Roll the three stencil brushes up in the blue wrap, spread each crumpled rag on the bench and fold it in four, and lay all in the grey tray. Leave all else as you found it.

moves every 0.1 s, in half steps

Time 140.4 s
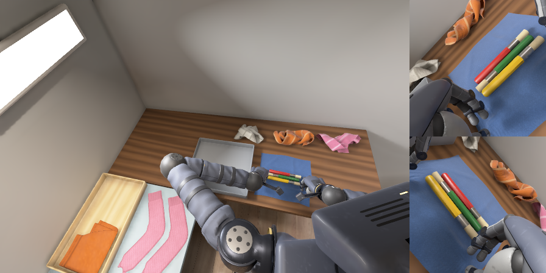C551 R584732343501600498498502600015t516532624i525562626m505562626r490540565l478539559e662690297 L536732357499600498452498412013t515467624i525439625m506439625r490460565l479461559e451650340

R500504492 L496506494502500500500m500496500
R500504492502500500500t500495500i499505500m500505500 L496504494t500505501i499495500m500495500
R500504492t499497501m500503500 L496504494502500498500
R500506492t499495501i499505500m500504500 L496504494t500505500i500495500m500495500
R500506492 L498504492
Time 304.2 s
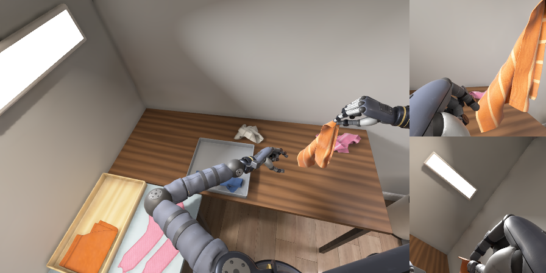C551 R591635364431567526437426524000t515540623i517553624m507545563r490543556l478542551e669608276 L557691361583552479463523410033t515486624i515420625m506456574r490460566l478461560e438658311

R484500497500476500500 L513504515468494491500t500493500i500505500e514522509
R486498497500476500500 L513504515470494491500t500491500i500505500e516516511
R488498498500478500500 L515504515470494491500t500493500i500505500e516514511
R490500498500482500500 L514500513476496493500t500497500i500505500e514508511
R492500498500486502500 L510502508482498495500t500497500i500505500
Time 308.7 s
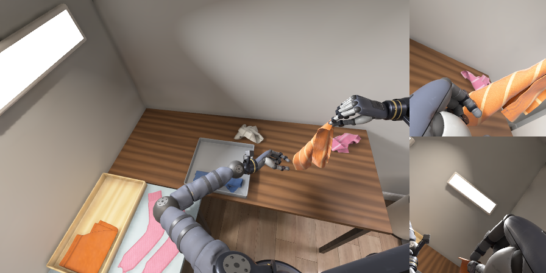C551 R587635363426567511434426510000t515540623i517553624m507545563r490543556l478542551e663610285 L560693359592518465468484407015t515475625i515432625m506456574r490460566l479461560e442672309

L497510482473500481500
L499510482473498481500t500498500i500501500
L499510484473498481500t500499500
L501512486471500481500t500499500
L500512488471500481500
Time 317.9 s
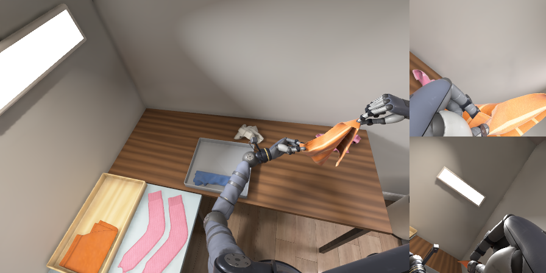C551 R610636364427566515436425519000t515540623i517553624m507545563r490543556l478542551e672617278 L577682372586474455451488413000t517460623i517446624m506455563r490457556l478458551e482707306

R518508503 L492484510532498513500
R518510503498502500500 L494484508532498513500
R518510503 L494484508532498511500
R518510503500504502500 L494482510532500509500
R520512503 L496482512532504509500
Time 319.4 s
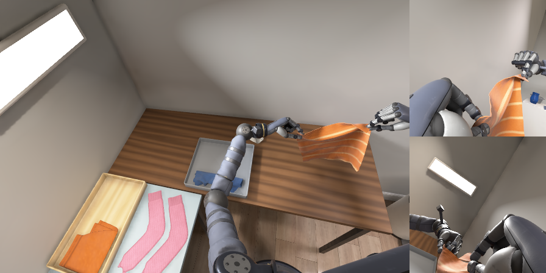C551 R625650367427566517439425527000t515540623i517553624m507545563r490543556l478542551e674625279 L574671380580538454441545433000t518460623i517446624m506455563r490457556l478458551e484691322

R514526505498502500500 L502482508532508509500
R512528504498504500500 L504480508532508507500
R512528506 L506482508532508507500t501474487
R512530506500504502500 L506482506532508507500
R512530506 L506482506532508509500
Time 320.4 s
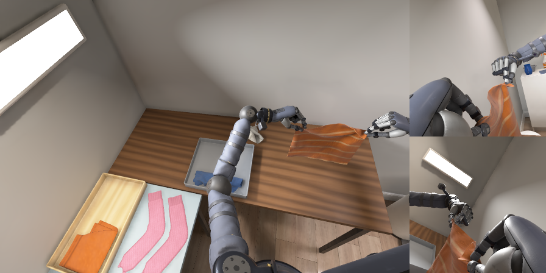C551 R631664371428566520441426532000t515540623i517553624m507545563r490543556l478542551e673632281 L575664384568568473427562471000t519460623i517446624m506455563r490457556l478458551e489678330

L500500500500500500500
hold
hold
hold
hold
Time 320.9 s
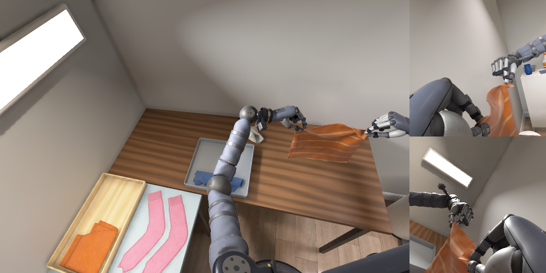C551 R631664371428566520441426531000t515540623i517553624m507545563r490543556l478542551e673632281 L576664384568568473427562471000t519460623i517446624m506455563r490457556l478458551e489678330

hold
hold
hold
hold
hold
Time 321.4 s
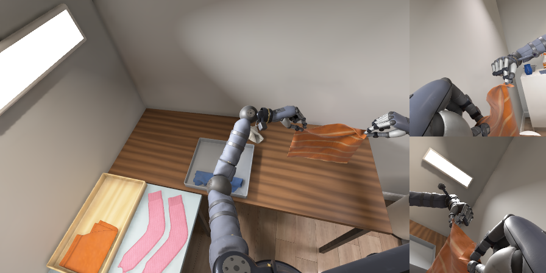C551 R631664371428566520441426531000t515540623i517553624m507545563r490543556l478542551e673632281 L576664384568568473427562471000t519460623i517446624m506455563r490457556l478458551e489678330

hold
hold
hold
R498508504500502500500 L496508504504500500500
R496520508500504500500 L492520508508500498500
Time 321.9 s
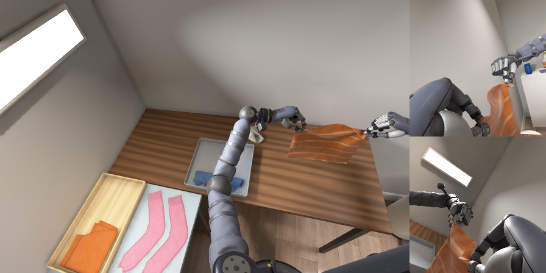C551 R631665371428566520441426532000t515540623i517553624m507545563r490543556l478542551e673632282 L575665385568569475427562472000t519460623i517446624m506455563r490457556l478458551e489678330

R494532510500506498500 L488532512512500498500
R494540510500508496500 L485542513516500499500
R492544508500508494500 L484544509518498499500
R492542506500508496500 L486542503518498499500
R492540500500508496500 L488540500514498499500
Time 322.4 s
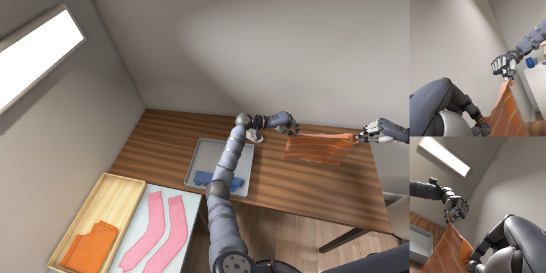C551 R629676373432568525441428536000t515540623i517553624m507545563r490543556l478542551e674636282 L571676387569571485428567481000t519460623i517446624m506455563r490457556l478458551e487684327

R492542494502506496500 L490542496510498498500
R493540486502504498500 L491542486508498500500
R491540480502504498500 L489538480508498500500
R489538474502506498500 L487538473508498498500e471530473
R487538469 L487538469506498498500
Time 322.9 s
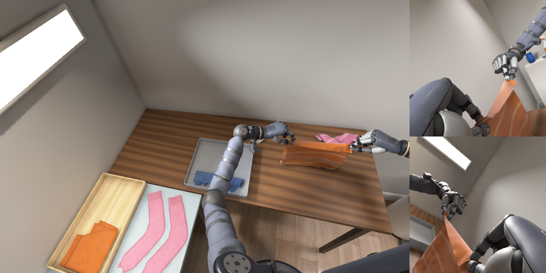C551 R626687369434570529441428538000t515540623i517553624m507545563r490543556l478542551e677640278 L568687383570571492429568484000t519460623i517446624m506455563r490457556l478458551e482692321

R487538465502504498500e515506477 L487538465506498500500
R487538465502504496500 L487538465506498500500
R487538465502504496500 L487538464506498500500
R487538465500504498500 L487538465506498498500
R489536468500504498500 L489536468506498498500
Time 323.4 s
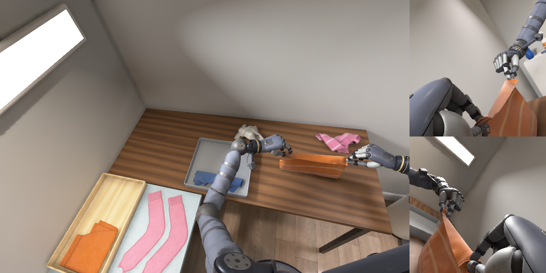C551 R623697360437571533441429539000t515540623i517553624m507545563r490543556l478542551e681642271 L565697374570571498429570487000t519460623i517446624m506455563r490457556l478458551e475700311

R489536470502504498500 L489538468506498500500
R489536470502504500500 L489536470506496500500
R489536468502504500500 L489536470504496500500
R489536468502504498500 L489536470504498500500
R491536470502504498500 L489536468504498500500
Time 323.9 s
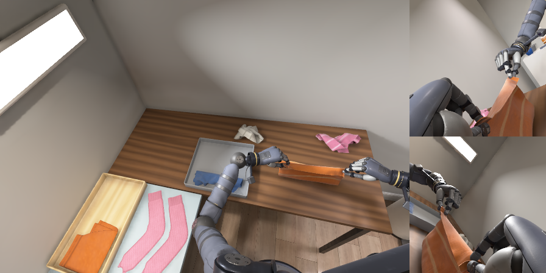C551 R621707352440571537441429540000t515540623i517553624m507545563r490543556l478542551e684647264 L562707366570571503430570488000t519460623i517446624m506455563r490457556l478458551e470706301

R489536470 L491536468504498500500
R489536468502504500500 L489536468504498500500
R489534466502504498500 L489534468504498500500
R489534466502504498500 L489534466504498500500
R489532466502504498500 L491534464506498500500
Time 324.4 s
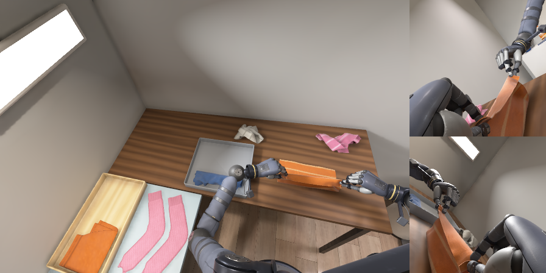C551 R618716343442571540442429540000t515540623i517553624m507545563r490543556l478542551e686653259 L560716357570571508430570489000t519459623i517446624m506455563r490457556l478458551e466711290

R491534466 L491532464506496498500
R491532464500502500500 L491532466
R491530464 L491532466
R491530464 L491530464
R491530464e503510486 L491528462
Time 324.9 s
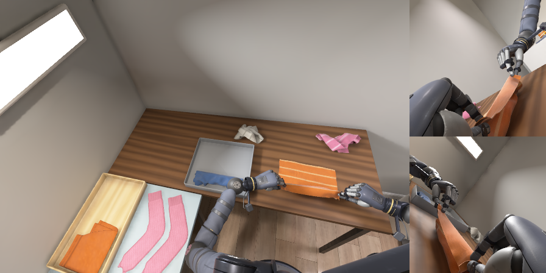C551 R616724334442571541442429541000t515540623i517553624m507545563r490543556l478542551e686657253 L558724348570570510430571489000t519459623i517446624m506455563r490457556l478458551e463714279

R489528462e503508486 L491528462
R489528464e500512488 L491528464
R491522470e500508490 L491522470
R495516478 L493516478
R498508488 L496508490
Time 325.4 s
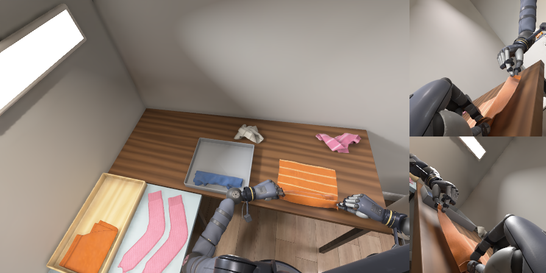C551 R614730326442571541442429541000t515540623i517553624m507545563r490543556l478542551e687659251 L556730340570570511430571489000t519459623i517446624m506455563r490457556l478458551e461715270

hold
L500500500
hold
R498500498 L500502496
R497506486500502500500 L495508482500498500500
R495512470500504500500 L491512466500496500500e479496465
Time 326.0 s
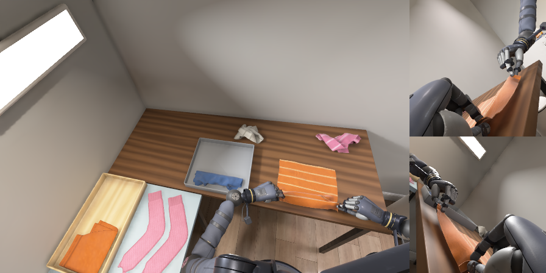C551 R613731324443571541443429542000t515540623i517553624m507545563r490543556l478542551e687660250 L555731337570570511430571489000t519459623i517446624m506455563r490457556l478458551e461715268

R491516462500506500500 L488516456500496500500
R491516464 L488514458500496500500
R495510478500502500500 L493510474
hold
L500500502
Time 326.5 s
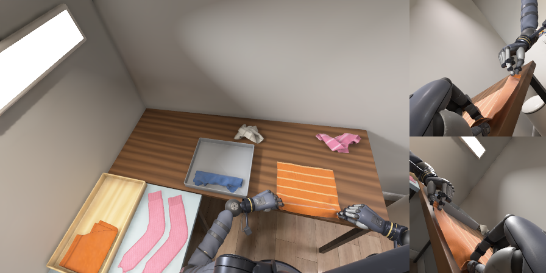C551 R612734318444571543444429543000t515540623i517553624m507545563r490543556l478542551e687661245 L553734330570571513431571487000t519460623i517446624m506455563r490457556l478458551e457714260

hold
hold
hold
hold
R500498500t503524489i504477488m500500501r500500501l500499501 L500498500t500477489i505524488m500500501r500500501
R500496500t501512495i502489495m500500502r500499504l501498502 L500496500t498489496i502512495m500500502r500501504l501501503
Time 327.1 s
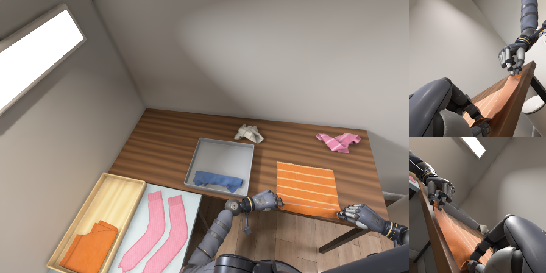C551 R612734318444571543444429543000t515540623i517553624m507545563r490543556l478542551e687661245 L553734330570571512431571487000t519460623i516446624m506455563r490457556l478458551e457714260

R502494500t500496500i499504500m500499506r500498508l501499505 L498494500t497504500i500496500m500501506r500502508l501502507
Rt499492501i498508501m499499510r500499506l501499505 Lt496508501i499493501m500501510r500501506l500502505
R502496498t500486501i498513501l500499503 L496496500t496514501i498486501m500501508
R504496496t500491501i499509501r500500502l500500502 L494496498t498509501i499492501m500500505r500500502l500500502
R510496494500502500500t500494501i499505501m500500502r500500502l500500502 L490496500500498500500t499506500i499494500m500500502r500500502
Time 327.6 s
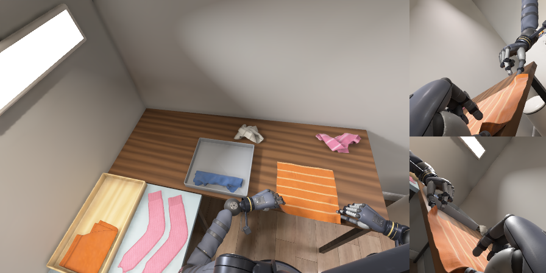C551 R613733317444571543444429543011t515529624i515565625m506544573r490541563l478540557e688660244 L552733330570570513431571487010t515471624i515435625m506456573r490459563l478461557e456714260

R514498493500506500500 L488498500500494500500t500502500
R518498491500508500500i500501500r500500502 L482498499500492500500r500500501l501500501
R521500487500508500500i500501500r500499501l501500501 L476500497500492500500r500501501
R517498485502510500500 L478500495500490500500
R511498484500512500500t500499500 L482500491500488500500t500501500i500499500r500501501
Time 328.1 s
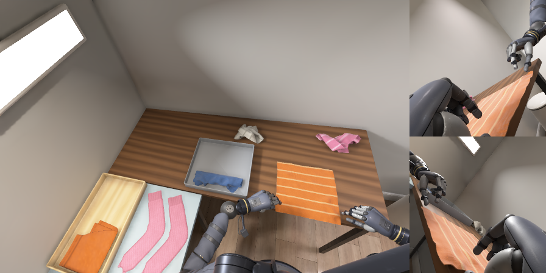C551 R617732315447571547447429547014t515527625i515567626m506544574r490540566l479540559e689659239 L548732330569571517432571482013t515473624i515434625m506456574r490460566l479461559e454712255

R505500482500516500500i500501500l500499501 L488500488500484500500
R497500482500522500500i500502500 L495500484500478500500t500502500i500498500
R493500478500528500500t500499500 L499500480500472500500
R489500476502532500500t500498500 L499500476500468500500t500502500i500498500
R487500471502534500500 L497500472500466500500
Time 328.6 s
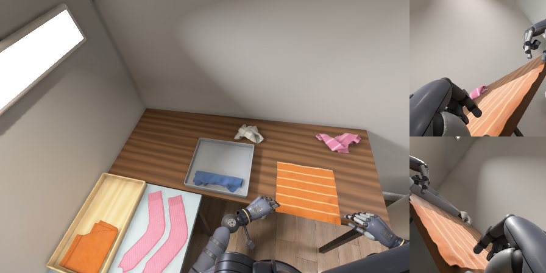C551 R617732310458570557458429557016t515525625i515568626m506544574r490540566l478539560e689660231 L546732326563571532437571468016t515475624i515432625m506456574r490460566l479461559e453711242

R483500467500534500500i499502500 L497500472502466500500
R479500465500534500500 L499500470502466500500i500499500
R477502465500534498500i500501500 L501500468500466500500t501501500
R481502471500528498500t500499500 L501500472500472500500
R485502477500520498500 L501500478500480500500
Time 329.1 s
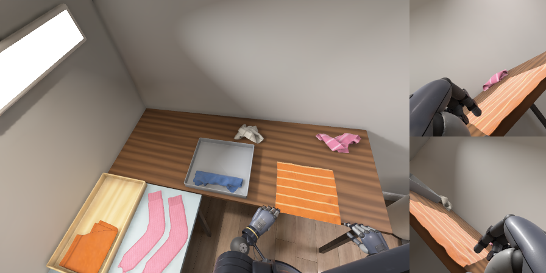C551 R613732302475571566476429566018t515524625i515570626m506544574r490540566l478539560e687665229 L545732319552571548449571452018t515476624i515430625m506456574r490460566l479461559e461708221

R490502490500510500500
L500500498
hold
L500500500500500500500
hold
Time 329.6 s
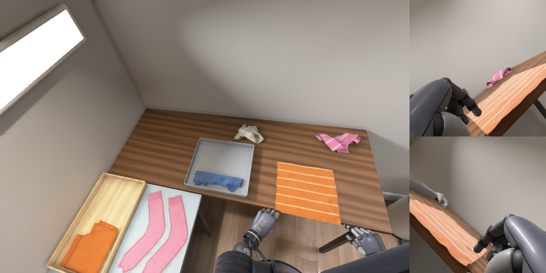C551 R612732300480571568480429568018t515523625i515570626m506544574r490540566l478539560e687667229 L545732318549571551451571449018t515476624i515430625m506456574r490460566l479461559e464707217

hold
hold
hold
hold
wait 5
R496504502500506500500e497510514 L502504500500494500500
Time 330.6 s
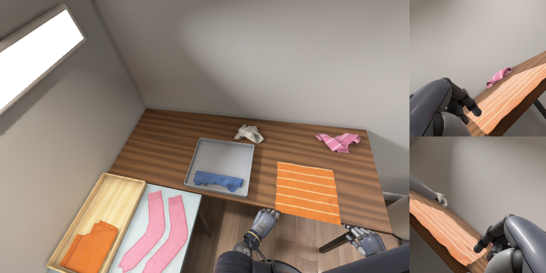C551 R612733300480571568480429568018t515523625i515570626m506544574r490540566l478539560e687667229 L545732318549571552452571449018t515476624i515430625m506456574r490460566l479461559e464707217

R490508504500514500500t501501500i500499500 L506508498500486500500t500496500i500504500m500500499r500500499
R486512507500522500500 L510512498500478500500t500499500i500501500m499500500r500499500
R484514509500528500500t501502500i500498500 L512514500500472500500t500495499i500504499r500500499
R485516513500530500500t500502500 L514516505500470500500t499500500i499500500m500500501r500500501
R487514516500530500500i500498500 L514516509500470502500t500497500i500503500m501500500r500500499
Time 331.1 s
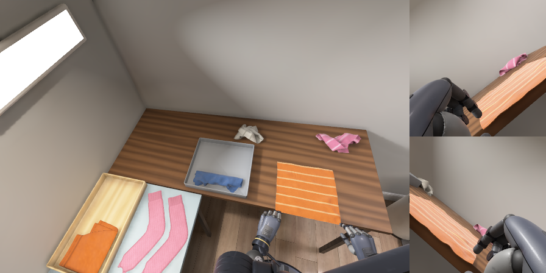C551 R609736303495570571496429570016t515525625i516568626m506544574r490540566l478539560e682679235 L547736318536571561464571439013t515473624i515433625m506457574r490460566l479461559e481707207

R491512516500526498500 L512512512500474500500t500501501i500500501r500500501
R493510518500520498500 L512510512500480500500t501496499i501505499r500500499
R497510522 L511508518t500501500i500499500r500500501
R501508526500504500500 L509508522
R503506520 L507506520500500500500
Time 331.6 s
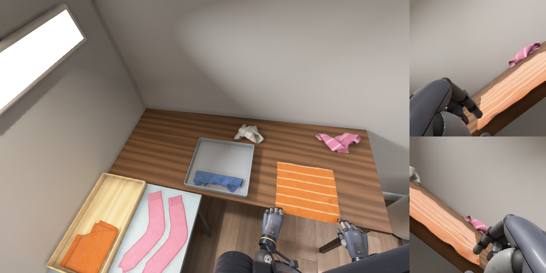C551 R608739309505570571504429570015t515526625i516567626m506544574r490540566l478539560e677688239 L550739323528571565472571435013t515473624i516433625m507456574r490460566l479461559e496708205

R502506512 L504508512
R500506504 L502508504
R500508502 L500506500
L500506500
R500504500
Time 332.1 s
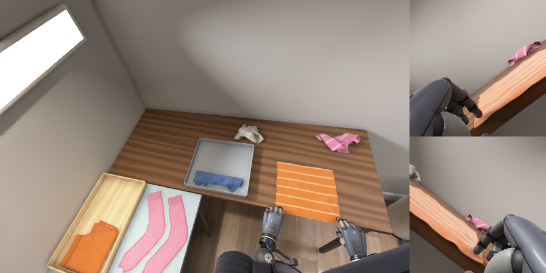C551 R608740310505570571504429570015t515526625i516567626m506544574r490540566l478539560e676689240 L550740324528571565472571435013t515473624i515433625m507456574r490460566l479461559e496709207

R500502500 L500502500
hold
R500500500
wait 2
R500502500 L500502500
Rt500501500i500498500 L500504500t500501500
R498500498t500502500 L500502498t500496499i500504499m499500500r500500499
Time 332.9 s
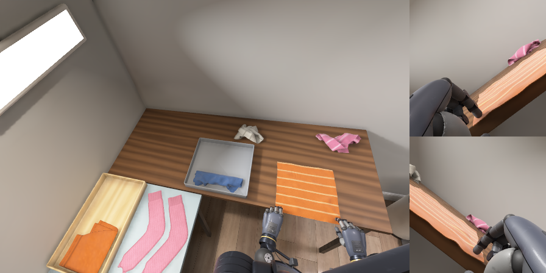C551 R608741310505570571504429570014t515526625i516567626m506544574r490540566l478539560e676689240 L550741324528571565472571435014t515473624i515433625m507456574r490460566l479461559e495710208

R498500496t500504500i500497500 L498498496t500498500i500502500
R498500496t500505499i500494498 L498498496t500496499i500504499
R498498496t500503500i500495499 L498498496t501489498i502512497m500500497r500500497l500500498
R498496496t500503499i500493498 L500496496t500498501i500503501m500500501r500500501l500500501
R498496496t501510497i502488497m500500497r500501498l501501498 L500496496r500500501l500500501
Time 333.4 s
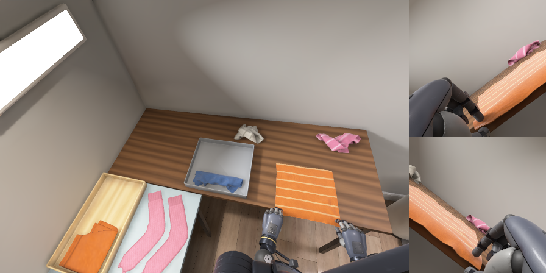C551 R608740308505570571504429570006t516532624i516562625m506544574r490540566l478539560e676689240 L550740323528571565472571435003t516466623i516439625m506457573r490460565l479461559e494709207

R500496498t499502500i500498500m500500501r501500500l501500500 L500496498t499501502i499500502m500500502
R500496502t500508498i501493498m500500499r500500499l500500499 L502494502t500494499i500507498
R500494504t501516494i502485494m500500497r500500497l500500498 L502494504t502481493i503520492m500500497r500500497l500500498
R500494504t503526489i505475488m500500497 L502494504t500495500i501505500m500499500r500499500l501500500
R500496502m500500497r500500497l501501497 Lt499503502i499496502m500500501r500500501
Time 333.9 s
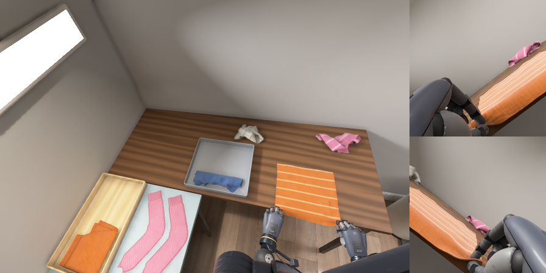C551 R608739309505571571504429570000t516540622i517554623m506544571r490540562l479539557e676689240 L550739324528571565472571435000t516461623i517446625m506456573r490459565l479461559e497708206

R500496502m500500497r500500497 L500496500t500494498i501505498m500500501r500500501l501500500
Rt503523489i505478489m500500497l501501498 Lt502479492i504520491m500500497r500500497l500500497
Rt503524489i505477489m500500497r500500497l500500498 Lt504471486i506527486m500500497
Rm500500497l500500498 Lm500500497r500500497
Ri505477488m500500497r500501497l500500498 Lm500500497r500500497l501500498
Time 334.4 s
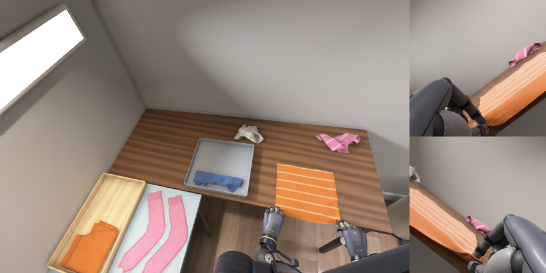C551 R608739309505571571504429570000t515540623i517552623m506544566r490540559l479540553e676688240 L550738324528571565472571435000t515460624i517447625m506456571r490460562l479461556e497708206

Rt504525488i505477488m500500497l500501498 Lm500500497l501499498
Rt505526488 Lm500500497r500500497l501499498
Rt505526488m500501498r500501499l500501499 Lm500500497r500500497l500500498
Rl500501499 Lm500500497l500500498
Rt505527488i504478488r499501499 Li505527485m500500497r500499497l500500498
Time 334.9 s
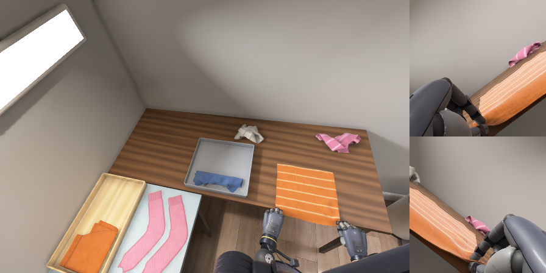C551 R608738309505570571504429570000t513540623i517551623m506545563r490542556l478542551e676689240 L550738324528571565472571435000t515460624i517447625m506456566r490460558l479460553e497708206

Rr499501499 Lm500500497l500499498
hold
Ri504477487 Lm500499498r499499499e494502502
Rt505526487r500501500 Ll500499499
Lr499498499
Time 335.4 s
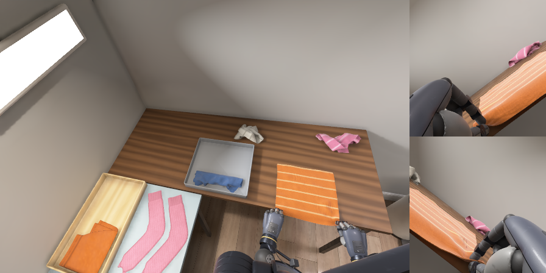C551 R608739309505571571504429570000t513541623i517551623m506545563r490543556l478542551e676689240 L550739324528571565472571435000t516460624i517447625m506455563r490458556l478458551e496709206

Le494502504
hold
hold
Le494502502
hold
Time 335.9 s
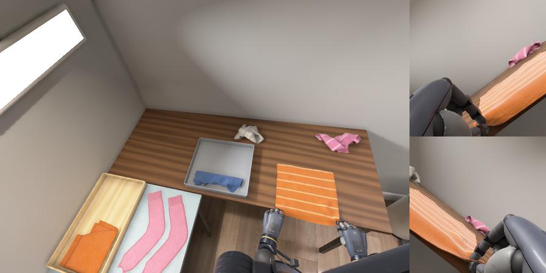C551 R608739309505570571504429570000t513541623i517551623m506545563r490543556l478542551e676688240 L550739324528571565472571435000t516460624i517447625m506455563r490457556l478458551e495709206

hold
Le496502502
hold
hold
Le494500504
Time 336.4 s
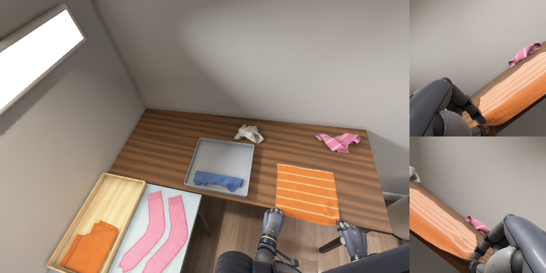C551 R608738309505571571504429570000t513541623i517552623m506545563r490543556l478542551e676689240 L550738324528571565472571435000t516460624i517447625m506455563r490457556l478458551e495709207

hold
Le492502504
hold
Le492500504
L500500500
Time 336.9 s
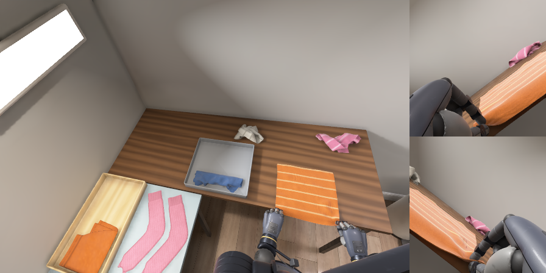C551 R608738309505570571504429570000t513541623i517551623m506545563r490543556l478542551e676688240 L550738324528571565472571435000t516460624i517447625m506455563r490457556l478458551e493709207

Le490502506
hold
Re499506480 Le490502506
Re494512458
Re492516446
